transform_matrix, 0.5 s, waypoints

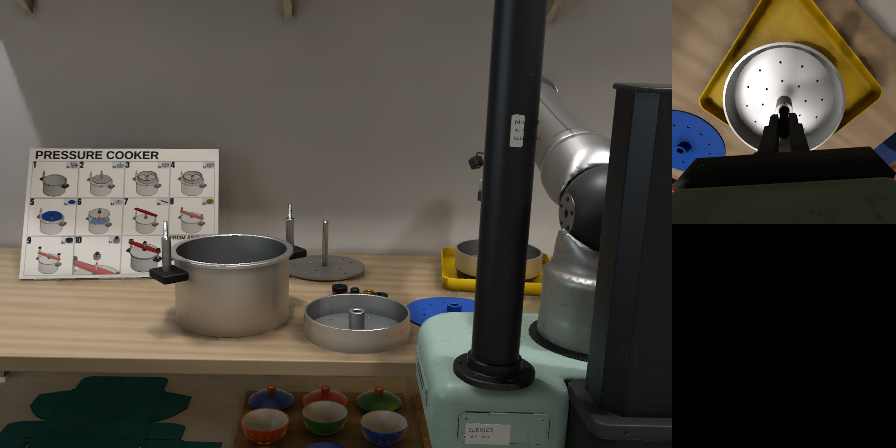R 757 -27 109, 0 0 -100, 64 -77 0, 12. Base. Camera -830 323 498, 97 1 -23, 1 -100 2
matrix: 0.767 0.642 -0.001 0.757 0.642 -0.767 -0.002 -0.027 -0.002 0.001 -1.000 0.109; gripper: 0.012
base: 0.000 0.000 0.000

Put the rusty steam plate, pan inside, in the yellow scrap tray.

matrix: 0.767 0.642 -0.002 0.757 0.642 -0.767 -0.002 -0.027 -0.003 0.000 -1.000 0.101; gripper: 0.000
